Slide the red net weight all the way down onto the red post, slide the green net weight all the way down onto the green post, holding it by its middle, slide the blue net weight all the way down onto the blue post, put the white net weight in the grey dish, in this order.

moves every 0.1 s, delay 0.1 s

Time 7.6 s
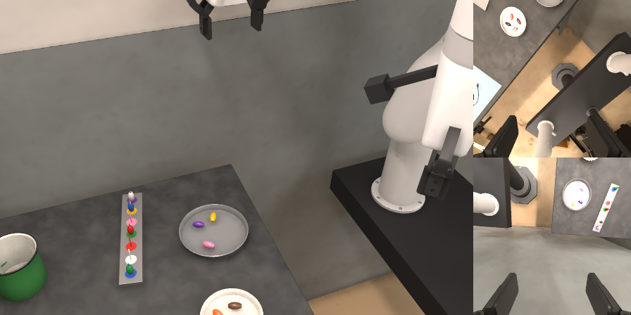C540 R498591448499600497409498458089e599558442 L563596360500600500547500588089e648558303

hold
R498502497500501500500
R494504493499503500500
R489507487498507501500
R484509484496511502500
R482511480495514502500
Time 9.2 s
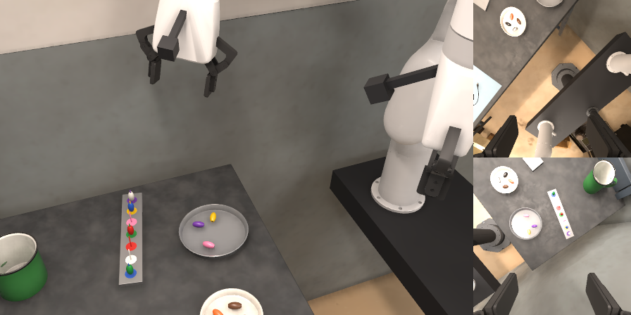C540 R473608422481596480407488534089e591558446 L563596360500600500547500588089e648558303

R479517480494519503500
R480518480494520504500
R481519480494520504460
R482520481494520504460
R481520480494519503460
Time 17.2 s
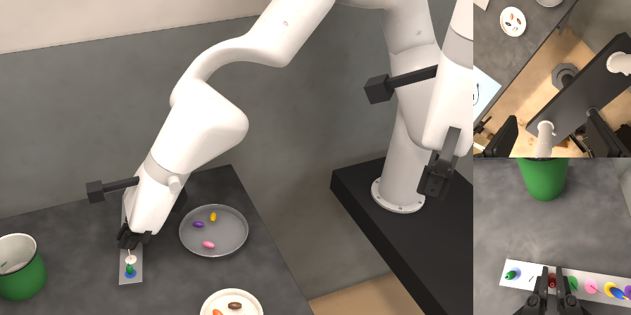C540 R451661387452586485470500595011e556570452 L563596360500600500547500588089e648558303

hold
hold
hold
hold
R500495500
R500490500
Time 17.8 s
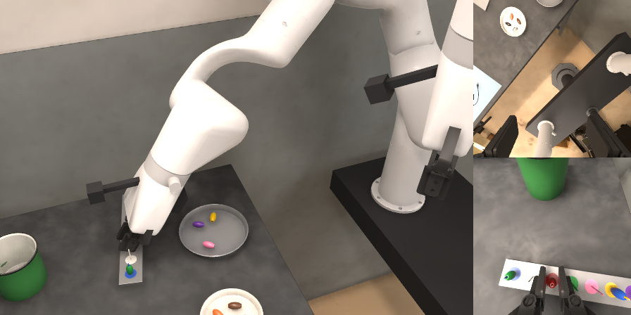C540 R451661387452586485470500595018e556570452 L563596360500600500547500588089e648558303

R500482500
R500478498
R501477492
R502481484500499500500
R504490475
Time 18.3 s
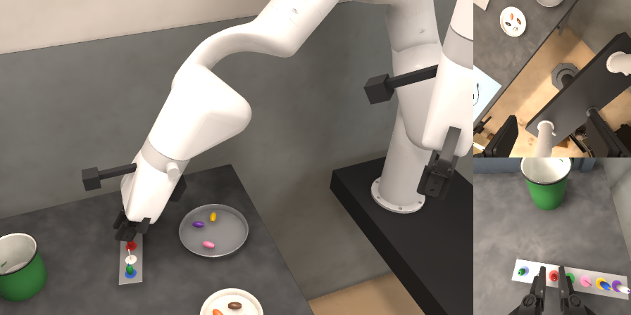C540 R451652385452586485470500595018e560568452 L563596360500600500547500588089e648558303

R504496469500498500500
R505502470
R504505477
R501505489
R501506494
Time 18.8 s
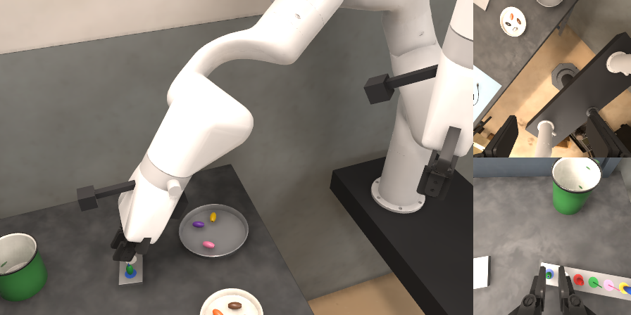C540 R453652373452587484468500595018e557570447 L563596360500600500547500588089e648558303

hold
hold
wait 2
R500504500
R500509500
R501516500
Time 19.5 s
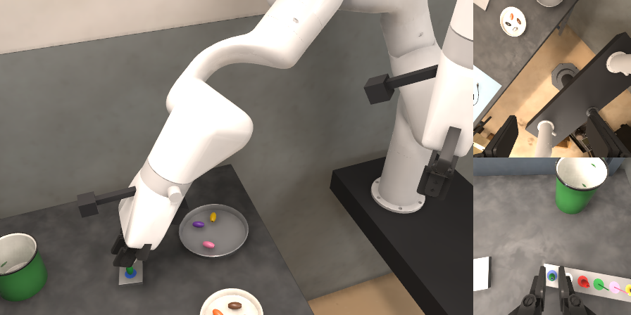C540 R453654373452586484468500595018e556570447 L563596360500600500547500588089e648558303

R500519500
R501517500
R500513501
R500506501
hold
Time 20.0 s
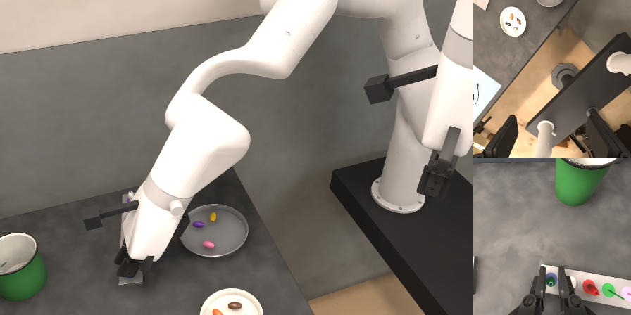C540 R453661373452586484468500595018e554572446 L563596360500600500547500588089e648558303

R500502500
hold
hold
R500499500500499500482
hold
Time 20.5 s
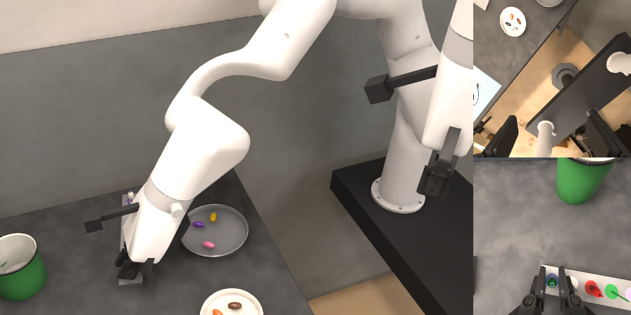C540 R453661373452586484467500595011e554572446 L563596360500600500547500588089e648558303

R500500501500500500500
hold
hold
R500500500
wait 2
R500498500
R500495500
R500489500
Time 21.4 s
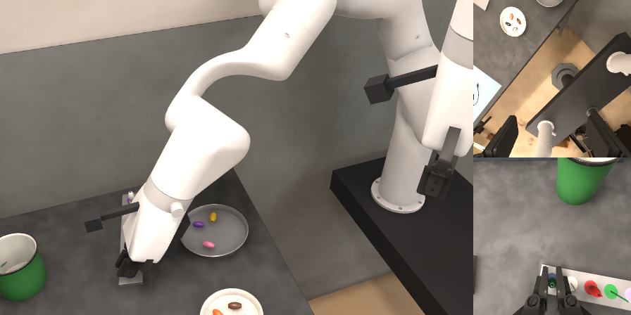C540 R453661373452586484468500595011e554572446 L563596360500600500547500588089e648558303

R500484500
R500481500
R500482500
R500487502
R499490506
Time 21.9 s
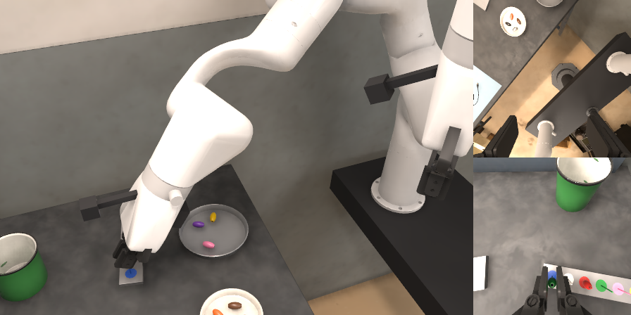C540 R453654373452586484468500595012e557570447 L563596360500600500547500588089e648558303

R497493515
R496497525
R494499534e506495515
R494500537
R495501536
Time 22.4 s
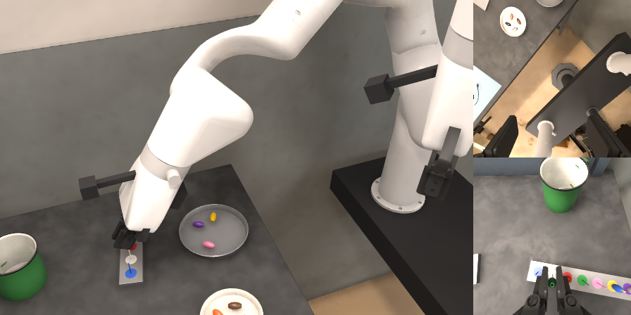C540 R452651383452586484468500595011e560567452 L563596360500600500547500588089e648558303

R495503532
R496504522
R498505512
R500505504
R500503502
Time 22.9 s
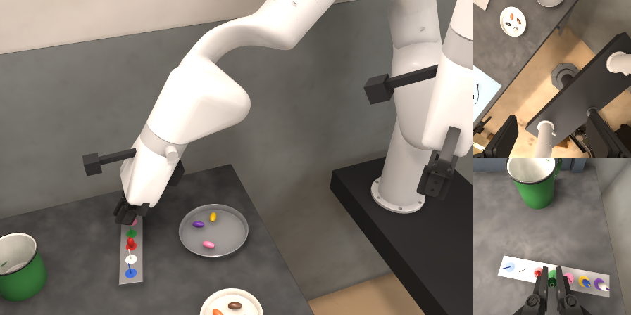C540 R450653395452586484467500595011e561567455 L563596360500600500547500588089e648558303

R500503500
hold
hold
hold
R500502500
R500503500
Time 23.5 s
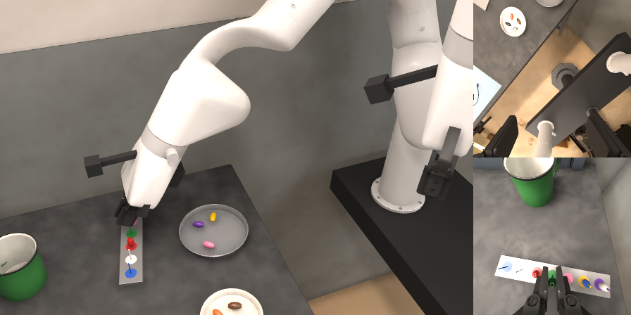C540 R450654395452586484468500595011e561567455 L563596360500600500547500588089e648558303

R500505500
R500504500
hold
hold
hold
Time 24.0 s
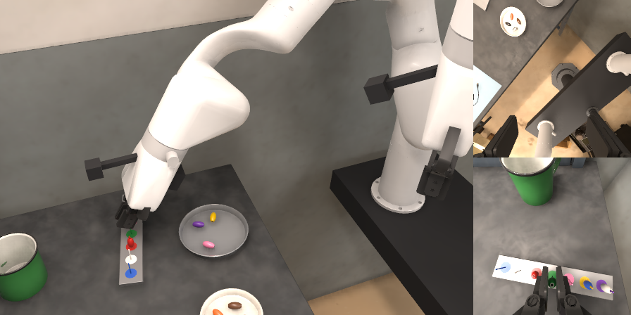C540 R450655395452586484468500595011e560567455 L563596360500600500547500588089e648558303

R500503500
R500507500
R500512500
R500513500
R500511500
R500509500
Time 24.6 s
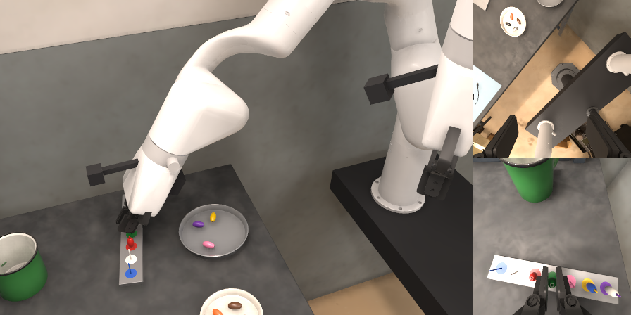C540 R450659395452586484468500595011e558569455 L563596360500600500547500588089e648558303

hold
R500502500500500500510
R500500500500500500507
hold
hold
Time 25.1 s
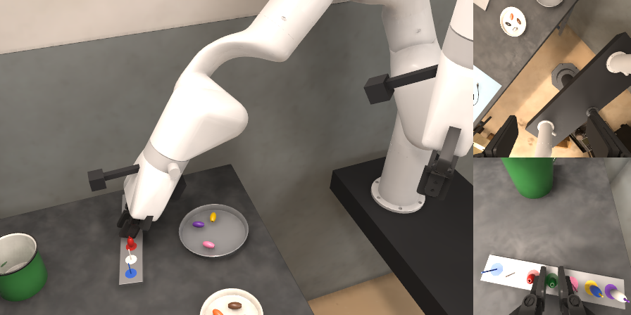C540 R450661395452586484468500595018e558569455 L563596360500600500547500588089e648558303

hold
hold
R500496500
R500490500
R500482500
R500478501
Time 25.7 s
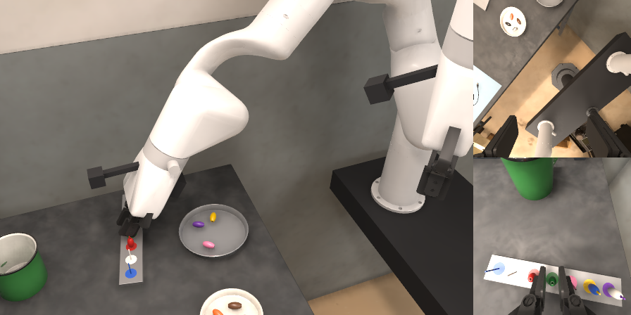C540 R450658395452586484468500595018e559568455 L563596360500600500547500588089e648558303

R498478508500502500500
R497482516500504500500
R495489526500507500500
R495497532500508500500
R495502530500508500500
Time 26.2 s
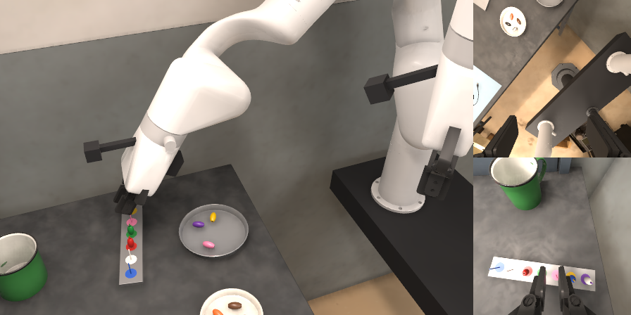C540 R448651403451586488475500597018e564565456 L563596360500600500547500588089e648558303

R496504524500506500500
R499505512
R499506506
hold
hold
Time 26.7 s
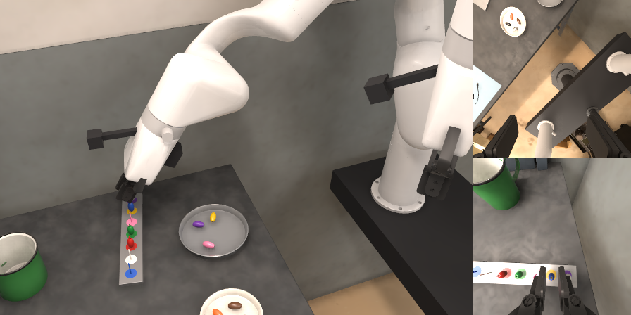C540 R447653410451586490480500598018e564565456 L563596360500600500547500588089e648558303

R500499500
hold
hold
R500504500
R500509500e494503504
R501516500
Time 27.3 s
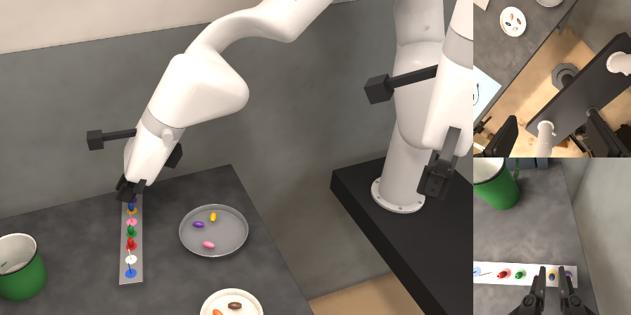C540 R447654410450586490480500598018e564566457 L563596360500600500547500588089e648558303

R500518500
R500517499
R500513499
R500507501
R500503499
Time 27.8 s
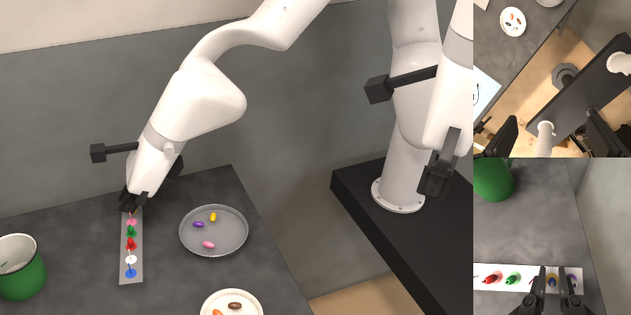C540 R447661410450586490480500598018e560568457 L563596360500600500547500588089e648558303

hold
hold
R500500500
R500500500500500500482
hold
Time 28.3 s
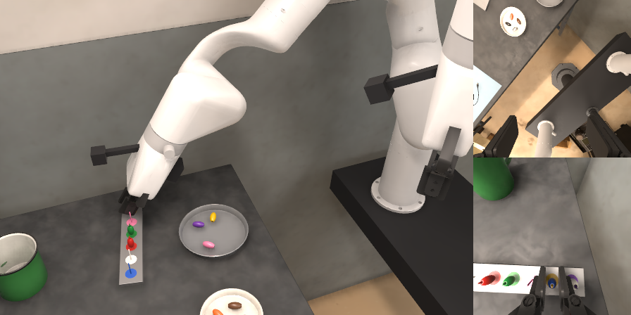C540 R447661410450586490480500598016e560568457 L563596360500600500547500588089e648558303

hold
hold
hold
hold
R500497500
R500494500
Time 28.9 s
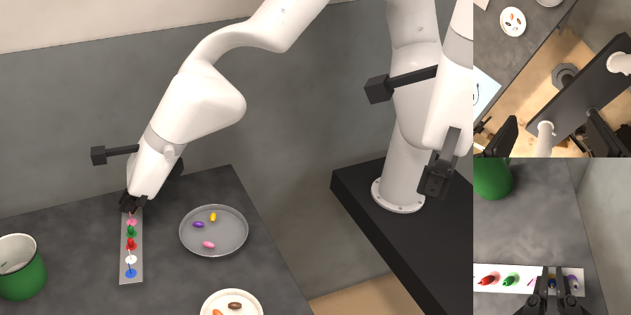C540 R447661410451586490480500598011e560568457 L563596360500600500547500588089e648558303

R500489500
R500485500
R500482500
R500482499
R500486497
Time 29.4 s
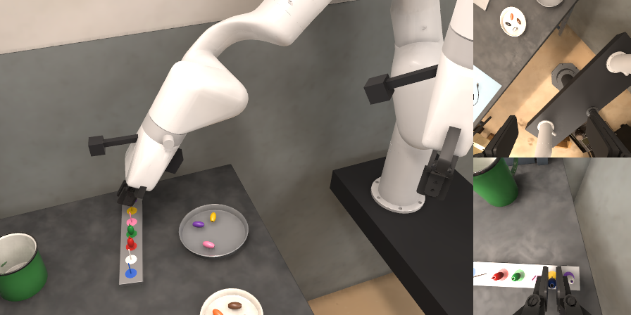C540 R447654410450586490480500598011e564566457 L563596360500600500547500588089e648558303

R501490493
R503493483
R505494472
R507497459
R507499451
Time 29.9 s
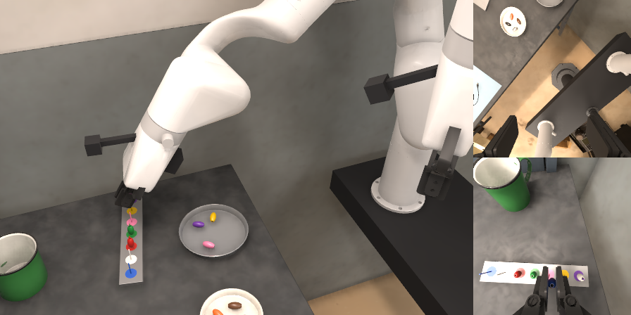C540 R449651400450586490480500598011e564565454 L563596360500600500547500588089e648558303

R508501446
R509502446
R508502453
R506504463
R504505476e491506494
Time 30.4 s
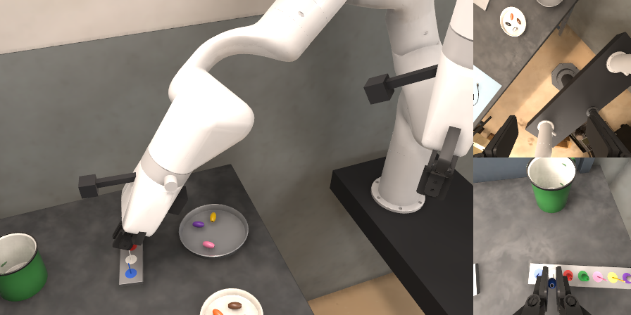C540 R453652375451586490480500598011e558569446 L563596360500600500547500588089e648558303

R502505486
R501504495
R500504499
hold
R500502500
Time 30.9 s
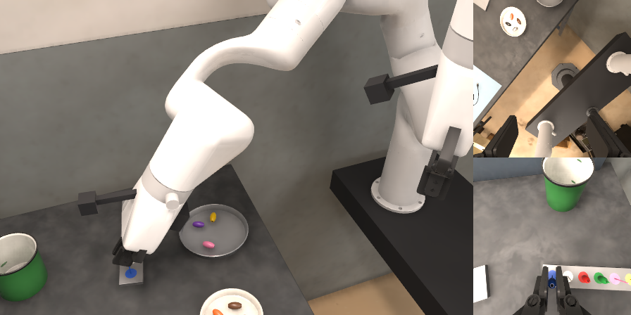C540 R453654373450586490480500598011e556570445 L563596360500600500547500588089e648558303

hold
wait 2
R500501501
R500503501
R500504501
R500504500
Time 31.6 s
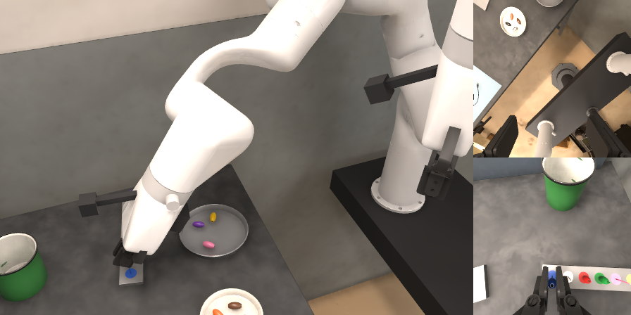C540 R453654373450586490480500598011e556570445 L563596360500600500547500588089e648558303

hold
hold
hold
R500504500
R500508500
R500512500
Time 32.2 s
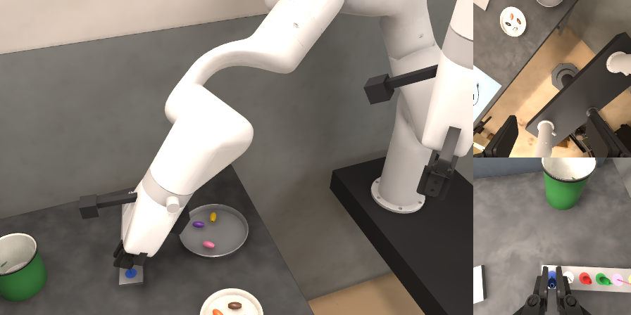C540 R453657373451586490480500598011e555571445 L563596360500600500547500588089e648558303

R500513500
R500511500
R500509500
hold
R500502500500500500510
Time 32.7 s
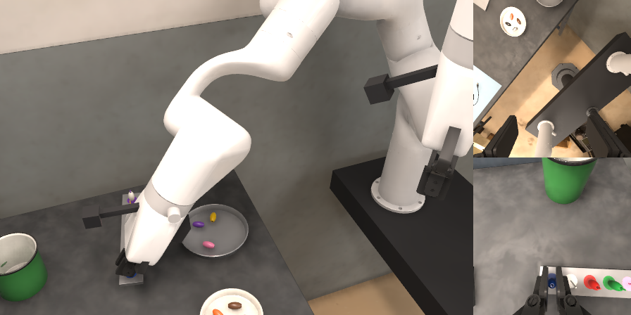C540 R453661373450586490480500598011e554572444 L563596360500600500547500588089e648558303

R500500500500500500507
hold
hold
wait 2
R500496500
R500491500
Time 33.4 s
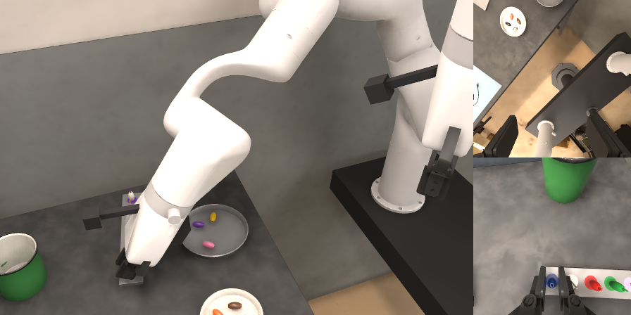C540 R453661373451586490480500598018e554572444 L563596360500600500547500588089e648558303

R500482500
R500478501
R499478506500501499500
R498483514500502498500
R496488526500504498500
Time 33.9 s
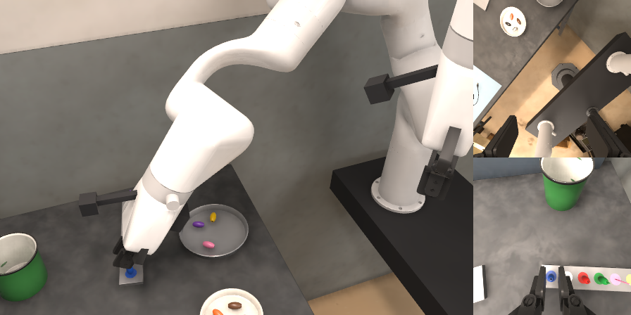C540 R453653374451587490481500598018e557569446 L563596360500600500547500588089e648558303

R494490538500505497500
R493495546500506496500
R491497552501507496500
R492502555501507495500
R492502554500507495500
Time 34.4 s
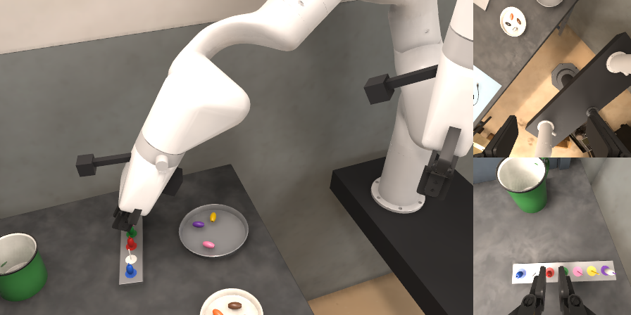C540 R450650397456590496491500600018e562566451 L563596360500600500547500588089e648558303

R492503552500507495500e503499514
R494504544500506496500e500500513
R495506532501504497500
R497506522501503498500
R498506512
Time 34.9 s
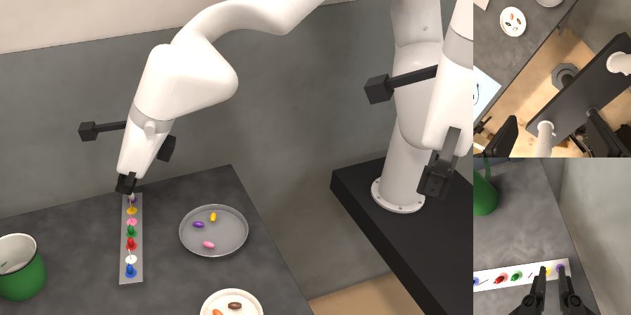C540 R447652416461592500500500600018e563566456 L563596360500600500547500588089e648558303

R499505505
hold
hold
hold
R500504500
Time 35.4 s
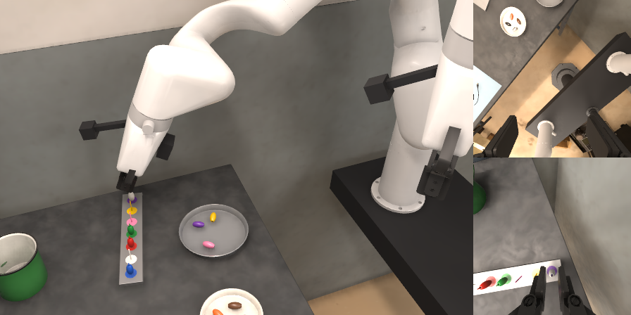C540 R446653418461592501501500600018e562566457 L563596360500600500547500588089e648558303

R500509500
R501516500
R500518500
R500516500
R500513500
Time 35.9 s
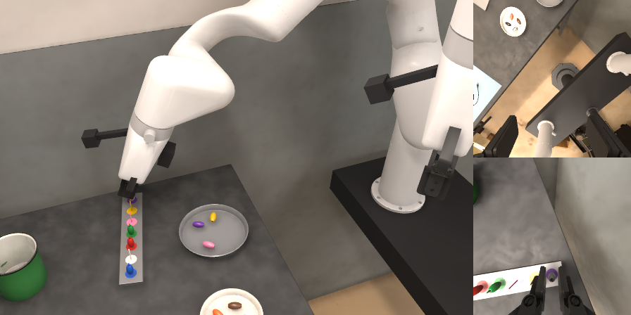C540 R447660417461592501501500600018e559568457 L563596360500600500547500588089e648558303

R500507500
hold
hold
hold
R500500500500500500482
R500500500
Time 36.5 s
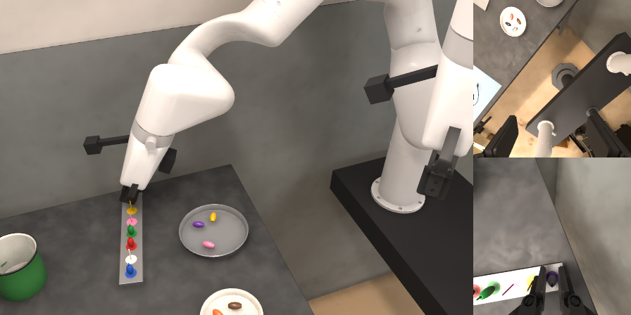C540 R447662417461592501501500600018e559568457 L563596360500600500547500588089e648558303

hold
hold
hold
hold
R500498500
R500494500
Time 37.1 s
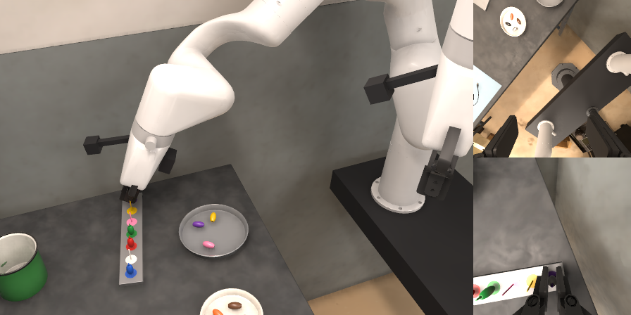C540 R447662418461592501501500600011e559568457 L563596360500600500547500588089e648558303

R500488500
R500484500
R500483500
R500482500
R505484497
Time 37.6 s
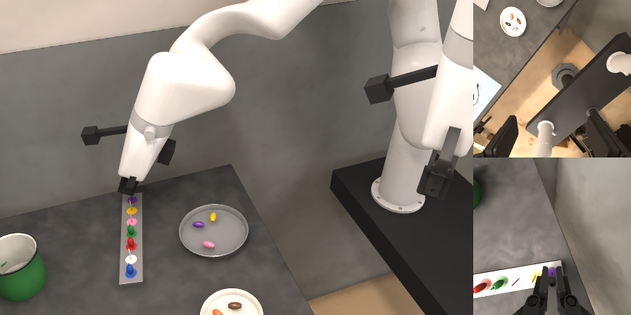C540 R447654417461592501501500600011e562567456 L563596360500600500547500588089e648558303

R512486494
R523489488500498500500
R532491485500495500500
R541493480500493499500
R546495477500492499500
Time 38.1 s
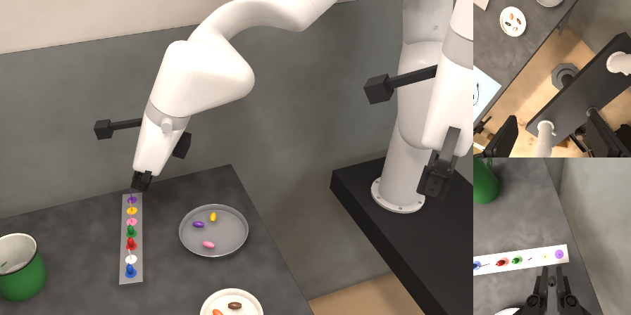C540 R458649411461592498495500600011e573561453 L563596360500600500547500588089e648558303

R549499476500491498500
R550501476500491499500
R549503475500491499500
R548506477500491499500
R542510480500492499500
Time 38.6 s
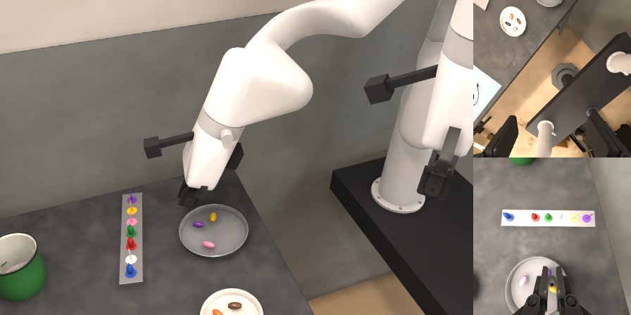C540 R484650399463593492479500598011e594558445 L563596360500600500547500588089e648558303

R536513483500494499500
R524514488
R515514492500498499500
R507511496
R503508498
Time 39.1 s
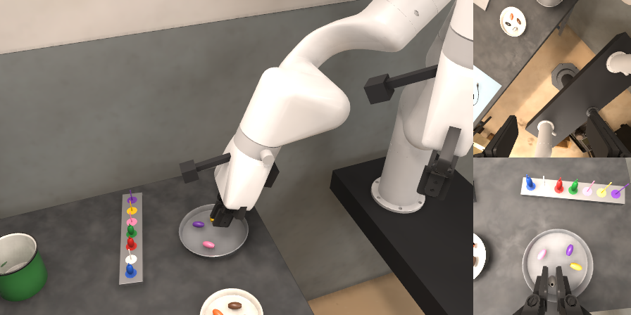C540 R494656394465593491474500597011e600558443 L563596360500600500547500588089e648558303

R501504499
hold
hold
hold
R500504500
R500508500
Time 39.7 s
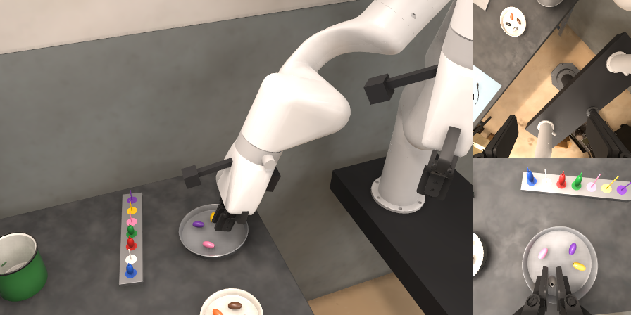C540 R494657394465593491474500597011e599558443 L563596360500600500547500588089e648558303

R500512501
R500512501
R500510500
R500508500
hold
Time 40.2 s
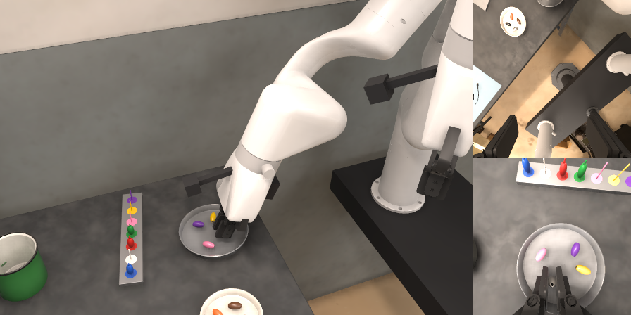C540 R494662394465593491474500597011e595558444 L563596360500600500547500588089e648558303

R500502500500500500511
hold
hold
hold
hold
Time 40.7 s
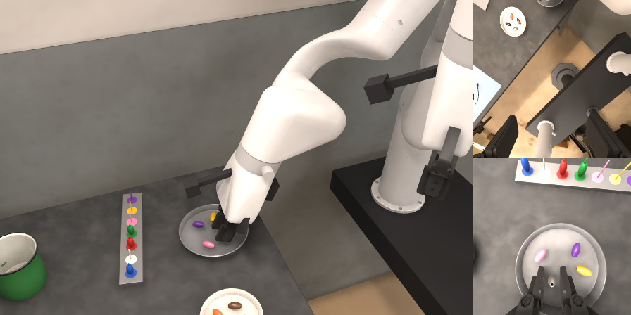C540 R494663394465593491474500597022e594558444 L563596360500600500547500588089e648558303

hold
R500496500
R500491500
R500482500
R500474500500500500540
R502462501500500500540e531502494
R506454503500500500540
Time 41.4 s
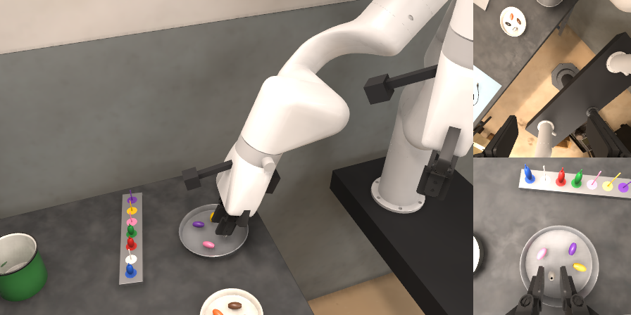C540 R494655394465593490474500597033e602558443 L563596360500600500547500588089e648558303

R513451507500500500540
R520455511500500500528
R523464513
R523475513
R517487511
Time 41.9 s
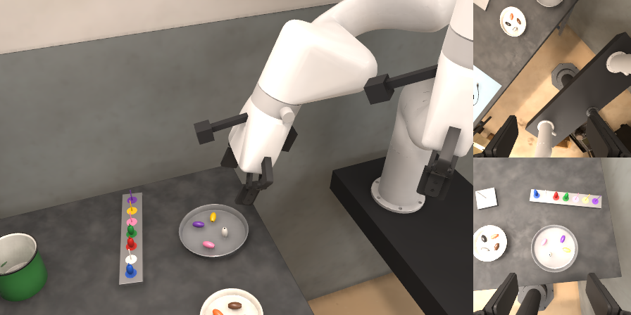C540 R502634398463592490474500597089e623562443 L563596360500600500547500588089e648558303

R511493508
R506497503
R502500502
hold
hold
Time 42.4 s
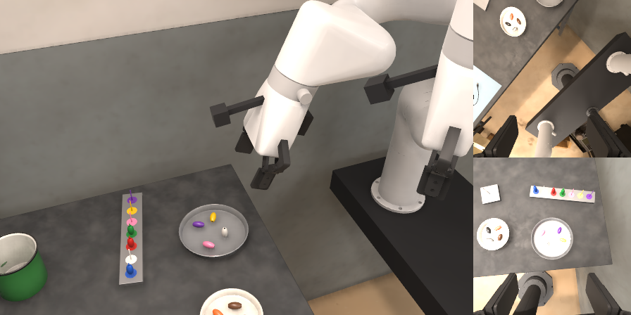C540 R506631401464593490474500597089e627564444 L563596360500600500547500588089e648558303

hold
R500500500
hold
hold
hold
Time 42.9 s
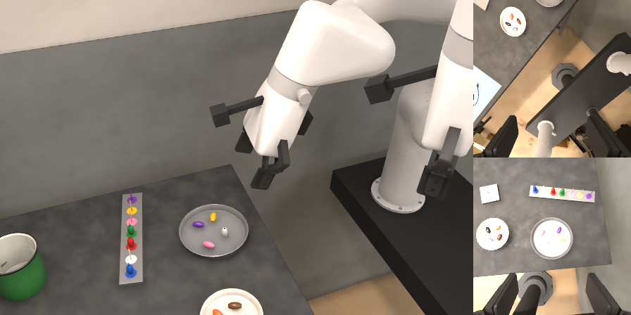C540 R506631401464593490474500597089e626564444 L563596360500600500547500588089e648558303

hold
hold
hold
hold
hold
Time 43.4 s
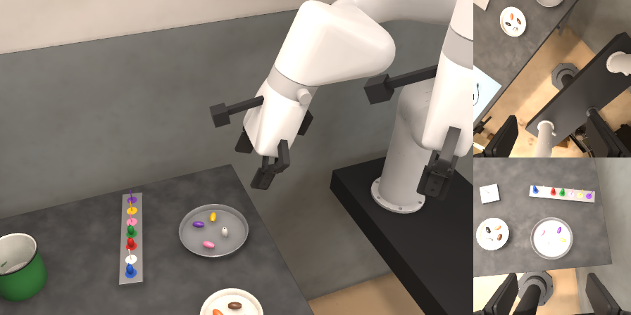C540 R506631401464593490474500597089e626564444 L563596360500600500547500588089e648558303

done
